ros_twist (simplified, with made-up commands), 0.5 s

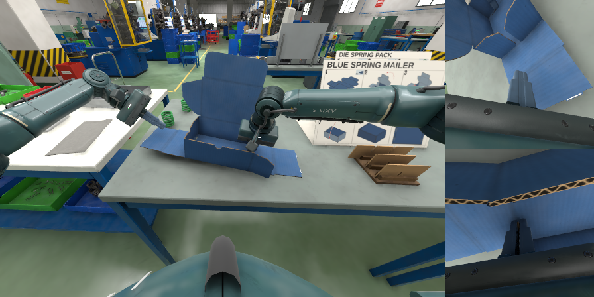R 510 -98 17, 27 7 -96, 18 98 12, 3. L 565 216 88, -2 -74 -67, -45 61 -66, 0. Base. Head 0 40. Camera 112 0 363, 76 0 -65, 0 -100 0

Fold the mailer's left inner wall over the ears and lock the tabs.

right_twist: {linear: {x: 0.001, y: -0.003, z: 0.002}, angular: {x: 0.31, y: -0.05, z: -0.01}}
right_gripper: {position: 0.000}
left_twist: {linear: {x: -0.017, y: 0.112, z: -0.008}, angular: {x: 0.08, y: -0.14, z: -0.38}}
left_gripper: {position: 0.000}
cmd_vel: {linear: {x: 0.000, y: 0.000}, angular: {z: 0.000}}
head: {pan: 0.00, tilt: 0.00}
